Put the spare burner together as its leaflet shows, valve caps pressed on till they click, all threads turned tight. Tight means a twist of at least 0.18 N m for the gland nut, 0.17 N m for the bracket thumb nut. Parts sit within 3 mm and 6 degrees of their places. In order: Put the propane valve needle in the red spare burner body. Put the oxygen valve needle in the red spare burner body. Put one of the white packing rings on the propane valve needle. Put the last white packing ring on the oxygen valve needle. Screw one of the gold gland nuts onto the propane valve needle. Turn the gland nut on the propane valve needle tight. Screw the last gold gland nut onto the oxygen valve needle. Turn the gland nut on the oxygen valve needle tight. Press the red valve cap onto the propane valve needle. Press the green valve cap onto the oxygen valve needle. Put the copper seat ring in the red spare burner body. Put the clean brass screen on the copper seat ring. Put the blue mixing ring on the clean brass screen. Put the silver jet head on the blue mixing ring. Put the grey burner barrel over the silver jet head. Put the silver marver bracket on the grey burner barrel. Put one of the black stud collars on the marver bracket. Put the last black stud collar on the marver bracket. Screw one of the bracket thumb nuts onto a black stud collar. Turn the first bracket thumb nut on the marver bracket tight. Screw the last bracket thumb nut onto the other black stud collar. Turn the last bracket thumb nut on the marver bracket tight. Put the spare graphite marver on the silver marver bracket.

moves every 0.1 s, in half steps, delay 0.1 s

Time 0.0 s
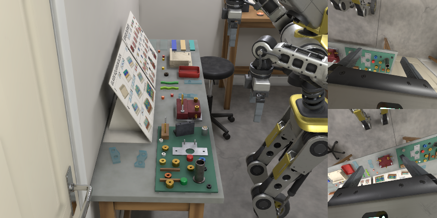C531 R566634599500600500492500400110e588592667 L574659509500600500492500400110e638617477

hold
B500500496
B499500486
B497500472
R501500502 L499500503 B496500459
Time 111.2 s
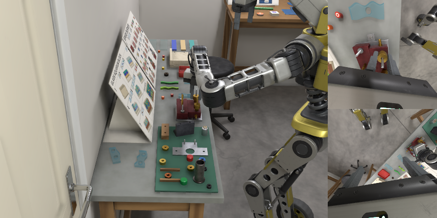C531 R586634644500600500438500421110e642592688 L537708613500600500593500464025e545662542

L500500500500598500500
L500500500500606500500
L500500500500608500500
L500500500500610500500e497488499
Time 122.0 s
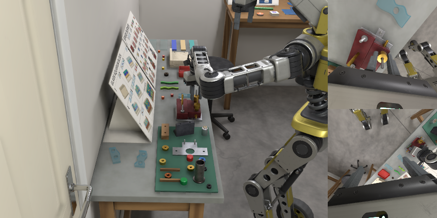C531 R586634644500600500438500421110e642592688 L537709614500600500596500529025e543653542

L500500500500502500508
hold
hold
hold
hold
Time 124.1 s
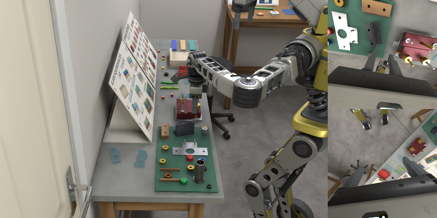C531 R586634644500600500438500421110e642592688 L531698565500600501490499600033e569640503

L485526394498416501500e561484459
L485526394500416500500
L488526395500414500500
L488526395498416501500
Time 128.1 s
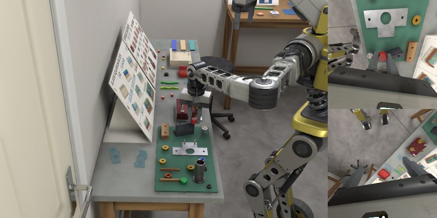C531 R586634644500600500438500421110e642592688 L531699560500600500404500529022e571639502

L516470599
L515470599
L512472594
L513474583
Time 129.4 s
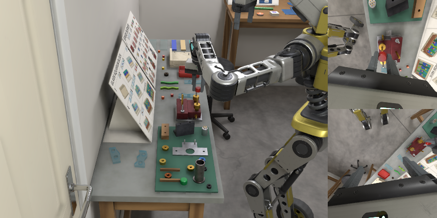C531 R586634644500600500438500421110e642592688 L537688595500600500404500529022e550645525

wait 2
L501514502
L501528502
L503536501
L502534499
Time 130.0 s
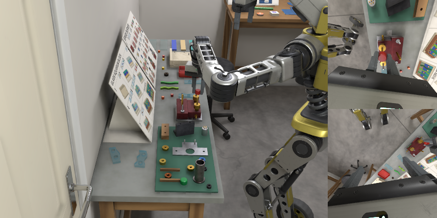C531 R586634644500600500438500421110e642592688 L537694595500600500404500529022e550646525

L500526500
L500518500
L500514500
L500514500
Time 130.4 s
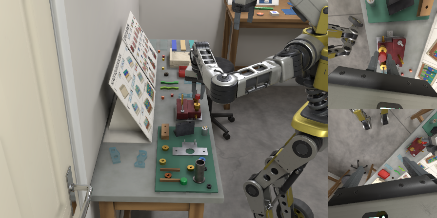C531 R586634644500600500438500421110e642592688 L537698595500600500404500529022e550647524

L500512500
L499516498
L499516498
hold
hold
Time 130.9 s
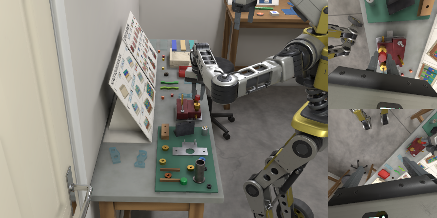C531 R586634644500600500438500421110e641592688 L537698595499600501404499529022e550648524

L500508500
L500502500499500498510
L500502500499500498508
L500500500
hold
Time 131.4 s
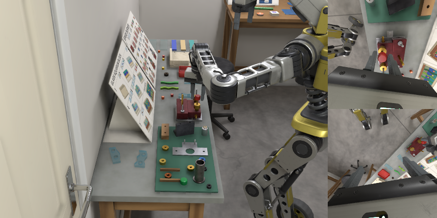C531 R586634644500600500438500421110e642592688 L537698595500600500404500529030e550648525

hold
hold
L500486500
L499468498
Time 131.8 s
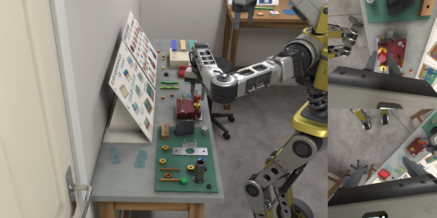C531 R586634644500600500438500421110e642592688 L537697595500600500404500529030e550647525

L500446494500496500500
L498432484500492500503
L492436458500488500500
L487454432500482500500
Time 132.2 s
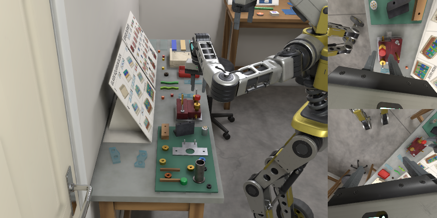C531 R586634644500600500438500421110e642592688 L536684591500600500403500524033e552644522

L485478410500480500500
L482494398498478501500
L483502393497478499500
L483506395499478498500
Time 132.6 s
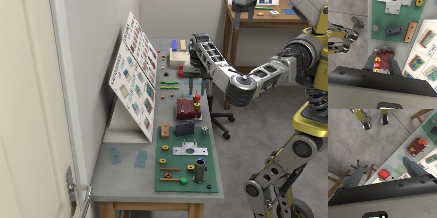C531 R586634644500600500438500421110e642592688 L532682570500600500400500508033e565640507

L483506395500476500500e571486445
L481506394500476500500e568492455
L481506394500478500500e563494463
L481506394498478501500
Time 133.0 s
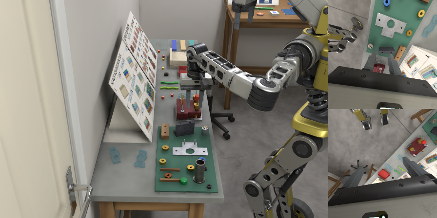C531 R586634644500600500438500421110e642592688 L528683544500600501401500489033e579638497

L481504394498478501500
L483506393500478500500
L483506393500476500500
L483506393498476501500
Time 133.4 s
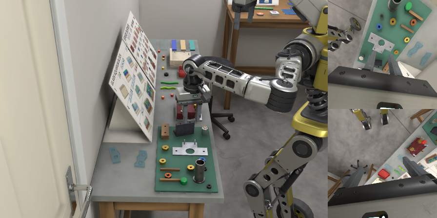C531 R586634644500600500438500421110e642592688 L525684524500600501403501474033e589636493

L481504396498478501500e519504493
L481506396498478501500e509506496
L481514396500478500500
L484524401500478500500
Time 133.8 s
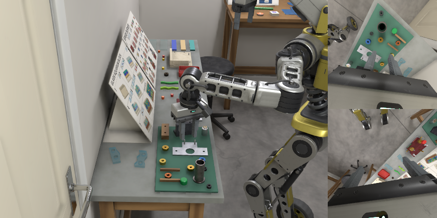C531 R586634644500600500438500421110e642592688 L521686501501600501409501458033e592636492

L486546424498480501500
L491568448498482501500
L494582474498486501500
L497586493
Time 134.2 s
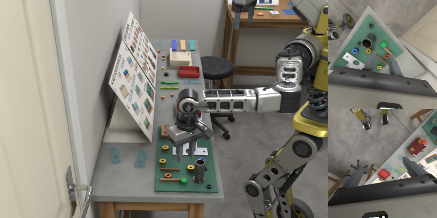C531 R586634644500600500438500421110e642592688 L519699489501600500416501446033e591637492

L498572501
L500552500
L500530500
L501516502500498500500
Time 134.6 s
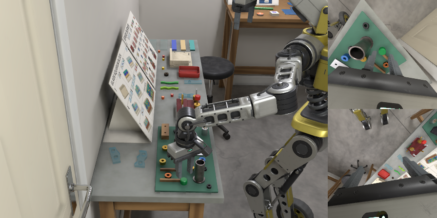C531 R586634644500600500438500421110e642592688 L519711489500600500416500446033e589638493

hold
L500502500
hold
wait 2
L500514500
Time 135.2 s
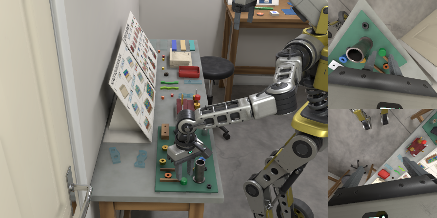C531 R586634644500600500438500421110e642592688 L519712489500600500416500445033e588638493

L498530501
L498534501
L500530500
L502518499
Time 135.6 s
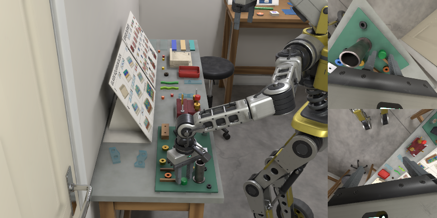C531 R586634644500600500438500421110e642592688 L519718489501600500416500445033e586639494

hold
hold
L500498500500500500466
hold
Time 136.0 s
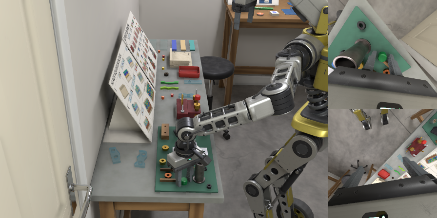C531 R586634644500600500438500421110e642592688 L519719489500600500416500445023e586639494

L500500500
hold
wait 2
L500486500
L500468500
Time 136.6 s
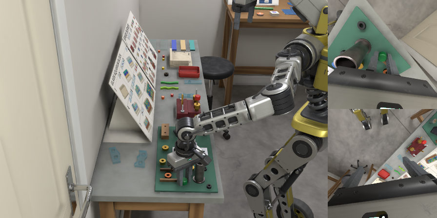C531 R586634644500600500438500421110e642592688 L519718489500600500416500445022e586639494

L500440500e517498494
L500418500e523496493
L501402502
L502400506
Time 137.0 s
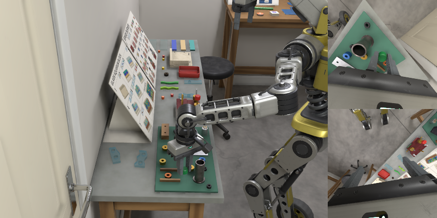C531 R586634644500600500438500421110e642592688 L519702489500600500416500445022e590637492

L503412525
L507432547
L511458573
L515480595
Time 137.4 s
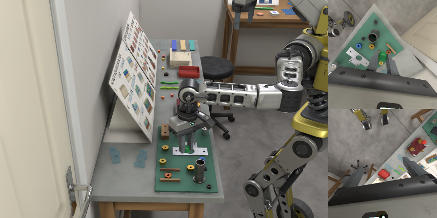C531 R586634644500600500438500421110e642592688 L521686501500600500416500445022e592635492

L515494606
L516500608e486510503
L516504608
L515502606
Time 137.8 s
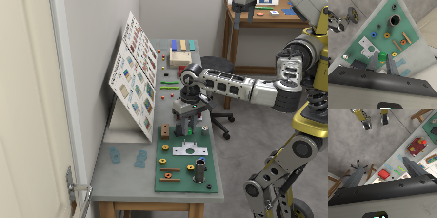C531 R586634644500600500438500421110e641592688 L524686521500600499416500445022e589636493

L515502606
L515502606
L517504605
L517502605
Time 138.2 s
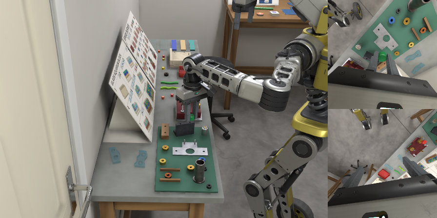C531 R586634644500600500438500421110e641592688 L527687547500600500416500445022e580637496

L515502606
L515502606
L517504605
L517502605
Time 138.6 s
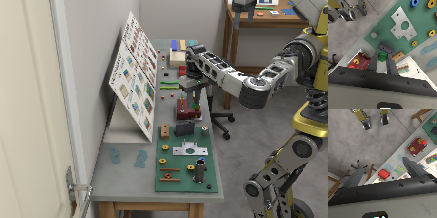C531 R586634644500600500438500421110e641592688 L531687570500600500416500445022e567640505

L517502607
L516502608
L515502606
L514502604e444508584
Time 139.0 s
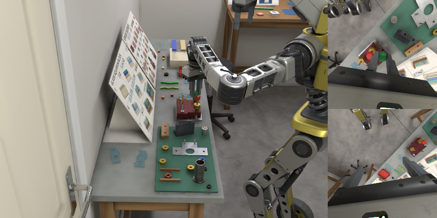C531 R586634644500600500438500421110e642592688 L534688590500600500416500445022e552645521

L515502599e453506584
L513502589e462508581
L512502570
L509502550
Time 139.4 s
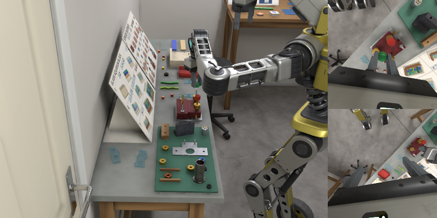C531 R586634644500600500438500421110e642592688 L536688609500600500416500445022e544646538

L505500530
L502500516
hold
hold
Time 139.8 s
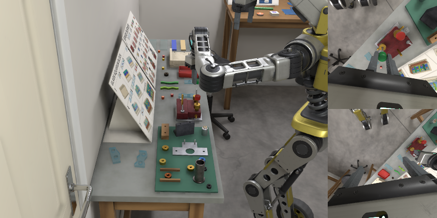C531 R586634644500600500438500421110e642592688 L537688613500600500416500445022e542646543

hold
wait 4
L500514500
L498528501
L500536500
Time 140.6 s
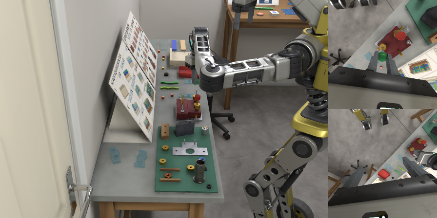C531 R586634644500600500438500421110e642592688 L537691613500600500416500445022e542648542

L500534500
L499526498
L500518500
L500514500
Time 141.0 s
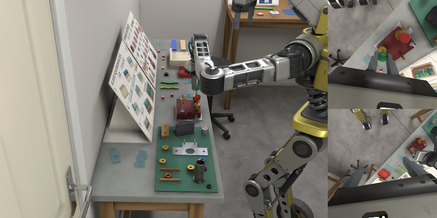C531 R586634644500600500438500421110e642592688 L537697613500600500416500445022e543650542

L500514500
L498512501
L500516500
L500516500
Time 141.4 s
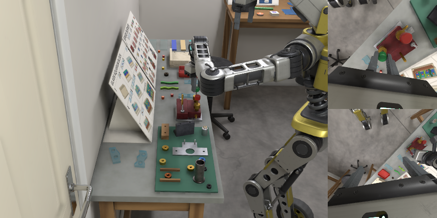C531 R586634644500600500438500421110e642592688 L537698613500600500416500445022e543650542

hold
hold
L500508500
L500502500500502500510
L500500500500500500508
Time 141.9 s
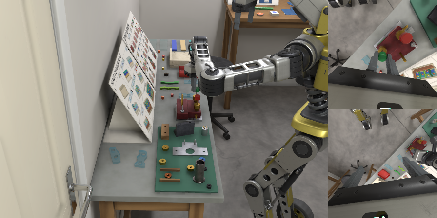C531 R586634644500600500438500421110e642592688 L537698613500600500416500446033e543650542

L500500500500500500500
hold
hold
hold
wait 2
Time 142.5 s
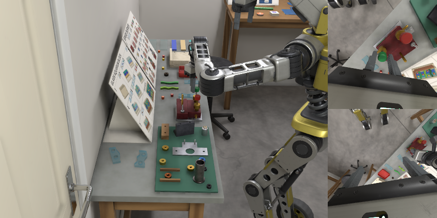C531 R586634644500600500438500421110e642592688 L537698613500600500416500446030e543650542

L500484500
L499466498
L498444494500502500500
L495434482500504500503
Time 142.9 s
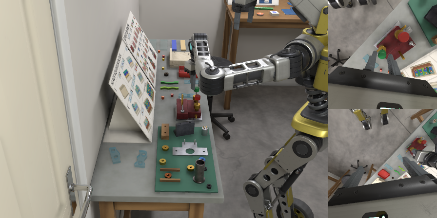C531 R586634644500600500438500421110e642592688 L537691613500600500416500446030e543648542

L488448457500506500500
L482472430500508500500
L476500409500510500500
L472518399500510500500
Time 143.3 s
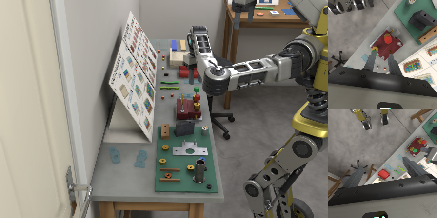C531 R586634644500600500438500421110e642592688 L533685599499600501413500451033e547645530

L471528396499512498500
L471528396500512500500
L471528396498512501500
L473528397498512501500
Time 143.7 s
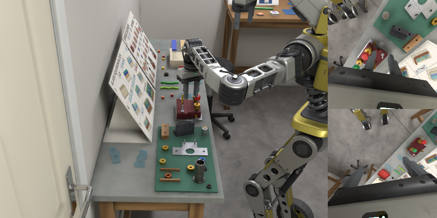C531 R586634644500600500438500421110e642592688 L527691577500600500409500459033e559643512

L471530397500512500500
L471530396500512500500
L473528395498512501500
L473528397498510501500e543492466
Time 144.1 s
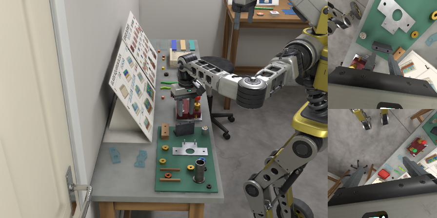C531 R586634644500600500438500421110e642592688 L521697554500600500406500467033e571639502

L471528397500510500500e539494474
L469528396501512502500
L473530395500512500500
L473528397500512500500
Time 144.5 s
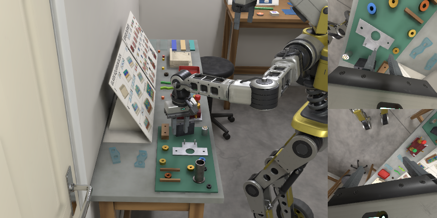C531 R586634644500600500438500421110e642592688 L514704529500600501403501476033e578637498

L471528397498512501500
L471528397498512501500
L473528401498512501500
L476526409499510503500
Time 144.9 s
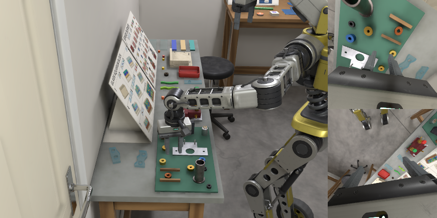C531 R586634644500600500438500421110e642592688 L508710508500600500401500485033e578637498

L478518427501506502500
L484514448500504500500
L490510469
L495504482
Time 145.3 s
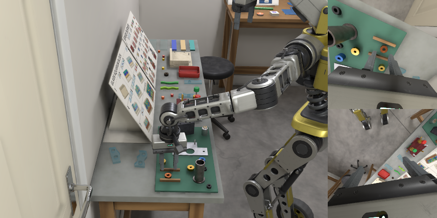C531 R586634644500600500438500421110e642592688 L506713497500600500401500487033e575638499

hold
L499500498
hold
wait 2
L500514500
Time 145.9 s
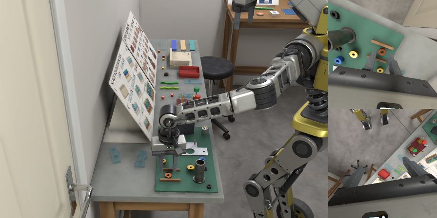C531 R586634644500600500438500421110e642592688 L505713497500600500401500487033e575638500

L502528499
L502532499
L500528500
L500516500
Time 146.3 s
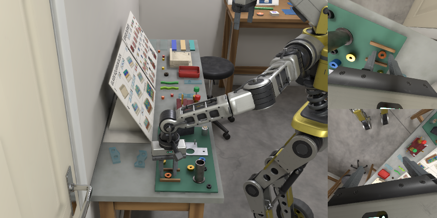C531 R586634644500600500438500421110e642592688 L506719497500600500401500487033e573639500

hold
L500500500
L500500500498500501466
hold
hold
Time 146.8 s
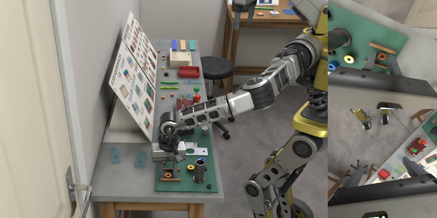C531 R586634644500600500438500421110e642592688 L506719497500600499401500487022e573639501

hold
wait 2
L500486500
L501470504
L503448514
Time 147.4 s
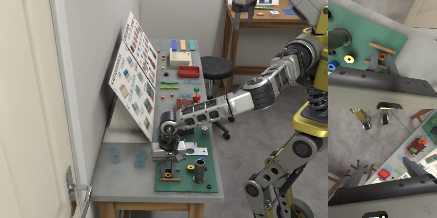C531 R586634644500600500438500421110e642592688 L505717497500600499401500487022e574639500

L505436530
L508442559502500499500e515500490
L513458583
L514474598
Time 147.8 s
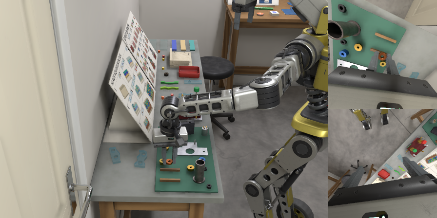C531 R586634644500600500438500421110e642592688 L507706506500600500401500487022e578638498

L516484603
L515488606
L514490604
L516490603
